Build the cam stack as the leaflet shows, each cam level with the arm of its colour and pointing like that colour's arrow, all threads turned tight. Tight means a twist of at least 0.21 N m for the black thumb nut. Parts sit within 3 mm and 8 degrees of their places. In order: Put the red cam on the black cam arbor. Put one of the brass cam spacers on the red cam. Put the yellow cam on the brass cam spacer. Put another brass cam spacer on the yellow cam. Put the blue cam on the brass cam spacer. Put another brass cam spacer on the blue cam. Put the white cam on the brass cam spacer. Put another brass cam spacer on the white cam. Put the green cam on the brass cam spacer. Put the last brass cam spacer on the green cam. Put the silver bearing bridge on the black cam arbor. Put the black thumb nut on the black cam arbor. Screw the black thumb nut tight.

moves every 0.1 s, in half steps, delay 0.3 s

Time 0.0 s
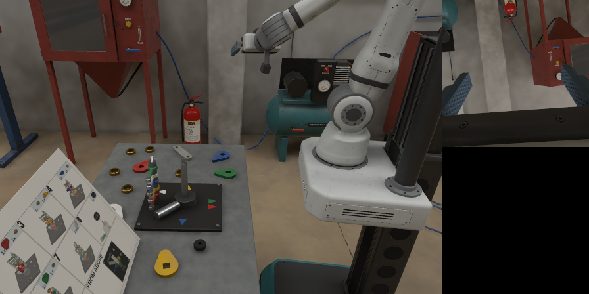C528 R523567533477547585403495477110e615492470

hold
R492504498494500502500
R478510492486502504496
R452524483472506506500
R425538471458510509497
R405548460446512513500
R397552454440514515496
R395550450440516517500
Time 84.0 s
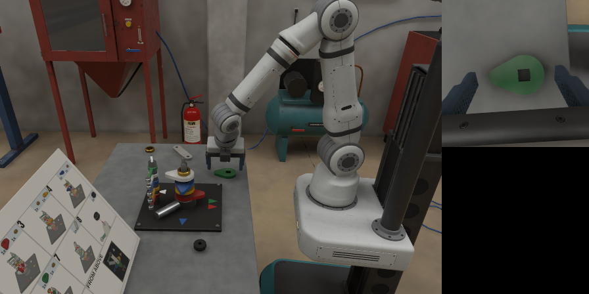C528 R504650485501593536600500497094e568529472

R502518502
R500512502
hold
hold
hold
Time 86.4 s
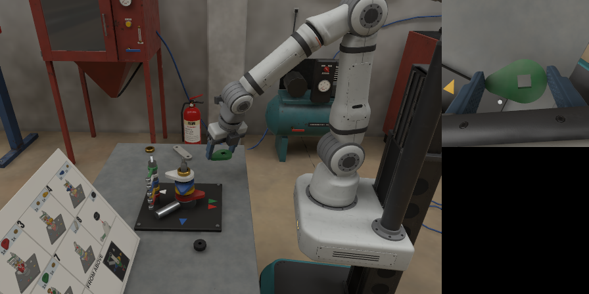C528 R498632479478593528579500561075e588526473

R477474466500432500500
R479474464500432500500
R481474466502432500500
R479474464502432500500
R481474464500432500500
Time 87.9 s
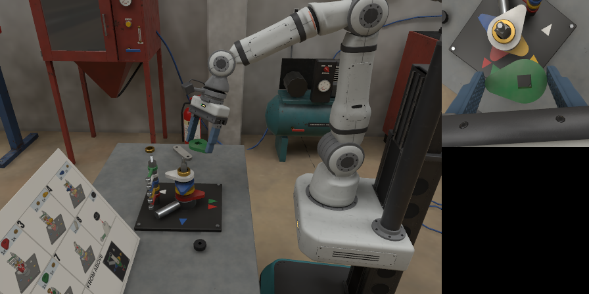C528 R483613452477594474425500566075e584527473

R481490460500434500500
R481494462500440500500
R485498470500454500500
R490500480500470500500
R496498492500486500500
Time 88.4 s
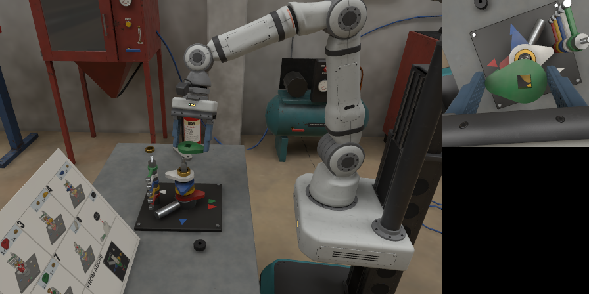C528 R479610442495594466401500515075e570529472

hold
R500498500
hold
hold
R500512498498500500500
R500526498496498498490
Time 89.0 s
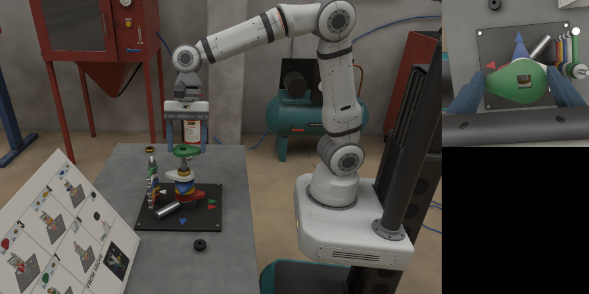C528 R477610439500594465400500501075e566530471

R500536500498498498490
R500536502500500498490
R502530500
R500526500
R500522500
R500522500
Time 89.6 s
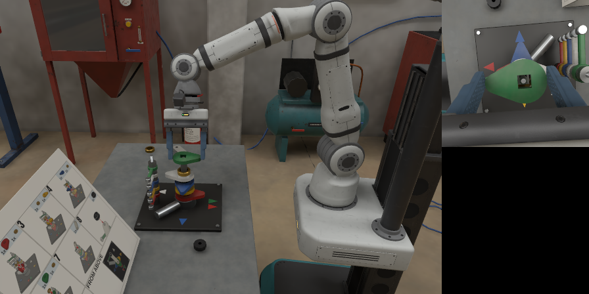C528 R477617439501593464400502500074e563530471

R500520500
R500518500
R500510500
hold
hold
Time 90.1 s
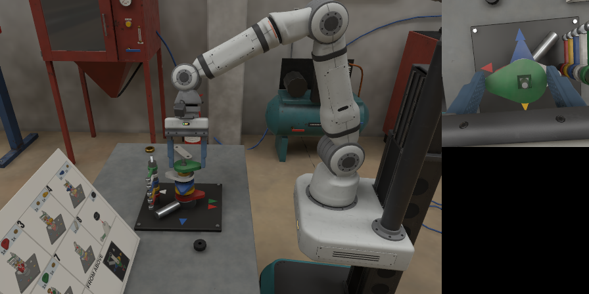C528 R477623439501593464400502501074e562531471

R500500500500500500512
hold
hold
hold
R500500500
hold
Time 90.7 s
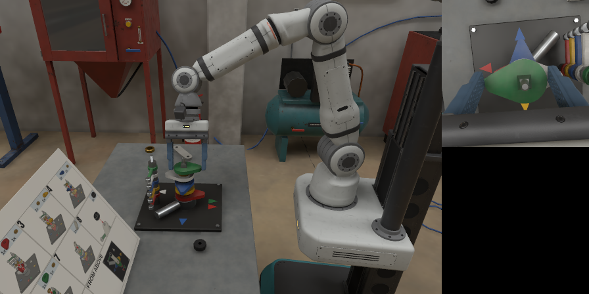C528 R477623439501593464400501501085e561531471

hold
R500490512
R499482530498504500497
R491474562498514500500
R482478586498526500495
R466494601498542502500
R454516605498552502494
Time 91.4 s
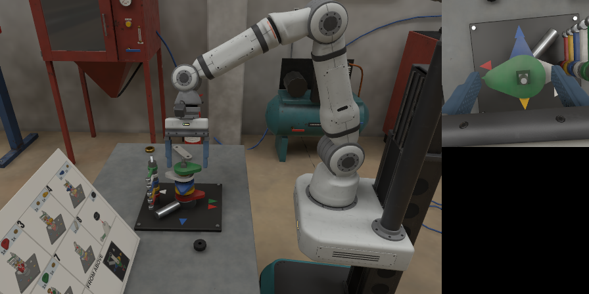C528 R477621443501593463400501502083e563531472

R444532607498560502500
R440536605496562502494
R440538605496562504500
R442538605498562504495
R442538607498562504500
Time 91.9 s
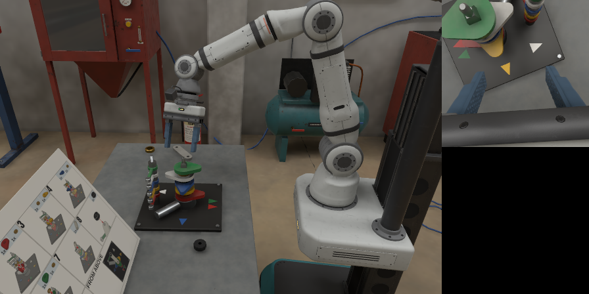C528 R467623468485592464409501542068e559532479

R442536607498562504496
R440536607500562504500
R440538607500560504500
R442538607500560504500
R444540605500558504500
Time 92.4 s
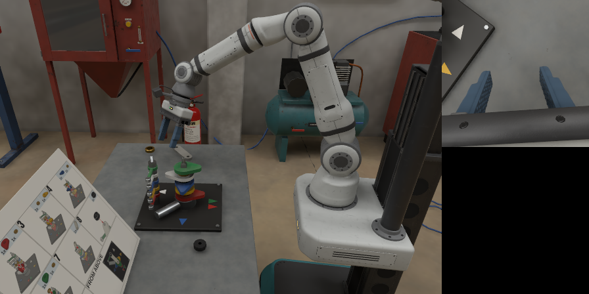C528 R450633497464591477447501585057e550536487

R444546591500552504500
R447552571502542504497
R459550545502526504500
R472538520502512502500
R486520504
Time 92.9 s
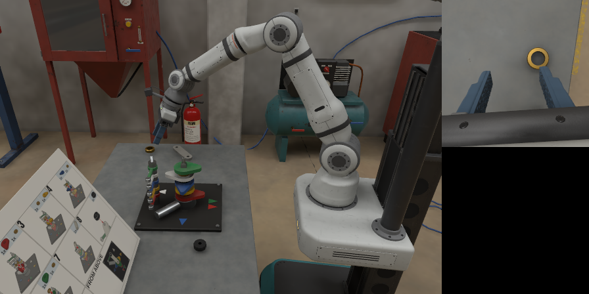C528 R438643519456590493487501599057e538545495

hold
hold
R500500500
hold
hold
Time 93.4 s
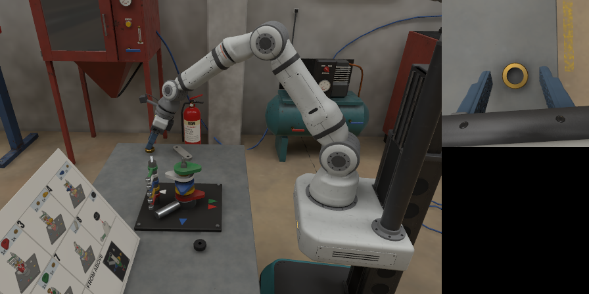C528 R433649523455589498496500600054e533548497

hold
R498506498
R494514496500500500494
R492522496
R494524498500500500492
R496520500
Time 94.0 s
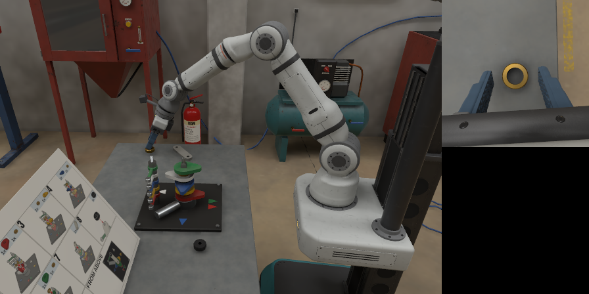C528 R432650523455589498496500600054e532549497

R498514500
hold
hold
hold
R502500500500500500485
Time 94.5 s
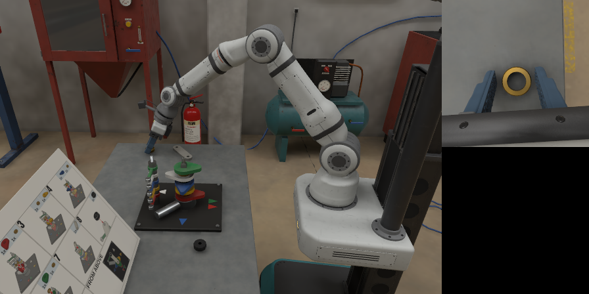C528 R431655523455589498496500600046e530551497

hold
hold
R500498500
hold
hold
R500500500500500500495
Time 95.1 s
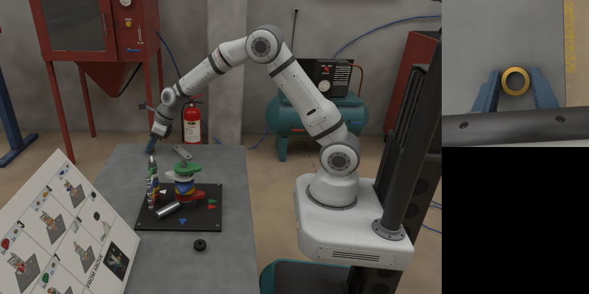C528 R431655523455589498496500600035e530551497

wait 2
R502484498
R504466494
R508438482
R515420468
R527414446
R537420431
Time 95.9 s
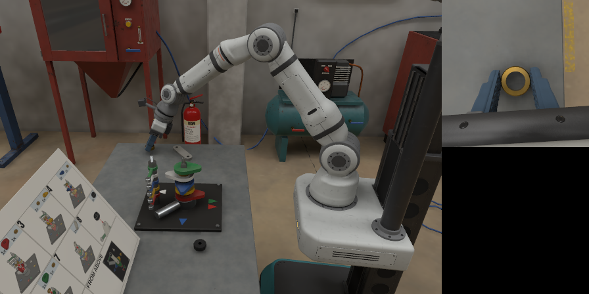C528 R432649521455589498496500600035e533548496

R543432419
R544440413
R546446409
R546448407
R548450405
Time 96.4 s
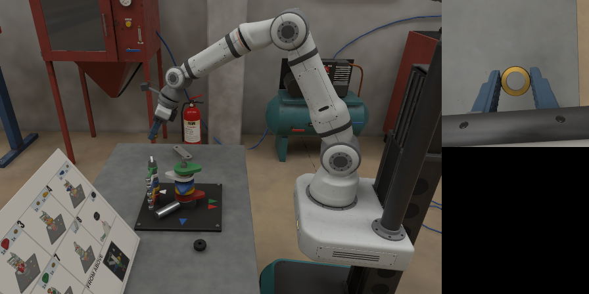C528 R442629502455589498496500600035e548537485

R548454405500500500500
R550460403
R550464403
R550468401
R550470399
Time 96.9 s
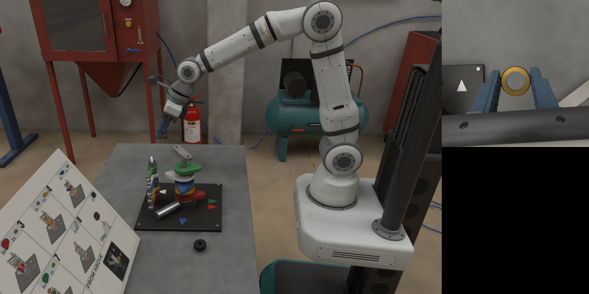C528 R453619481454589499496499600035e565530476

R550472399
R550476399
R548480403
R546486409
R535490431
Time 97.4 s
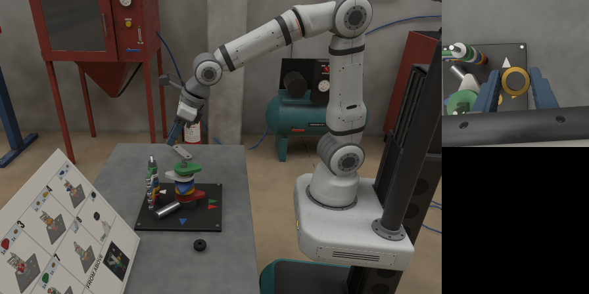C528 R466612456455589499496499600035e578527472

R523492454
R510496480
hold
hold
hold
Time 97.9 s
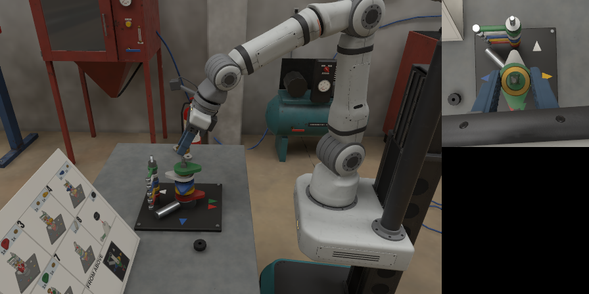C528 R474609441455589499496499600035e583527471

R498512500
R498526500500500500490
R498538500
R498538500
R500532500
R500528500
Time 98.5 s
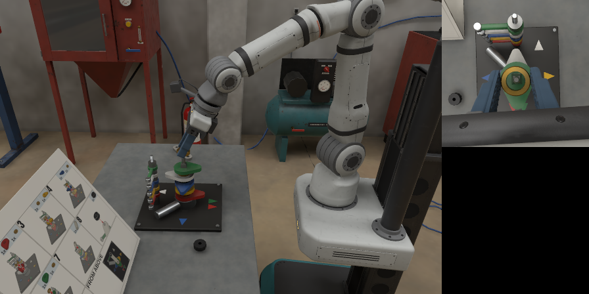C528 R473614441455589499496499600035e581527470

R500520500
R500516500
R500510500
hold
hold
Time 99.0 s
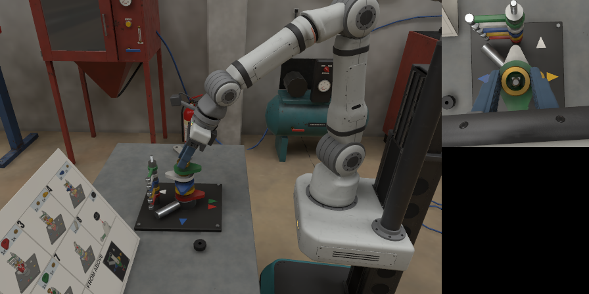C528 R473620441455589499496499600035e579527470

R500500500500500500512
hold
hold
hold
hold
hold
